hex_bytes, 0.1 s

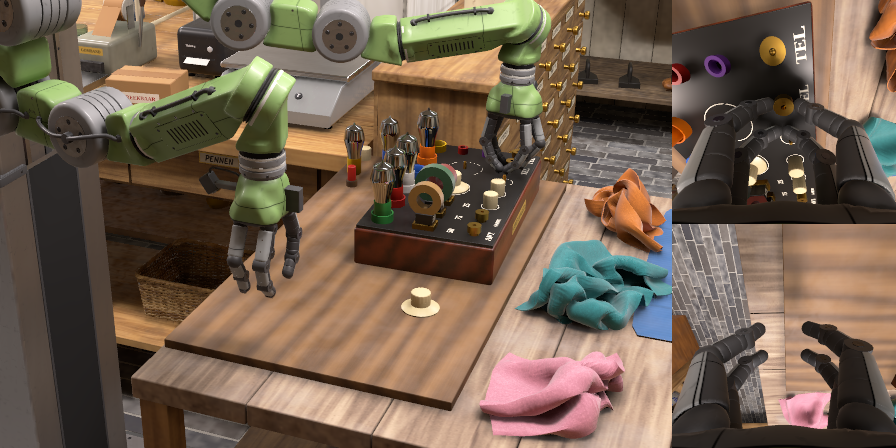R -95 671 1255, 0 100 0, 37 0 93, 40, tips 18 -28 146, 18 28 146, -18 28 146, -18 -28 146. L 305 718 1764, -4 100 -6, 85 0 -52, 20, tips 19 18 146, 18 -18 146, -18 -9 146, -18 6 147. Base. Camera 821, 0 43 90, 100 0 0

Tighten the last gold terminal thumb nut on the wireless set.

800800800800800800AE9800800800800800800800800800800800800800800800800800800C7D8008377FD8007C87FE8007B280980084F80A800800800
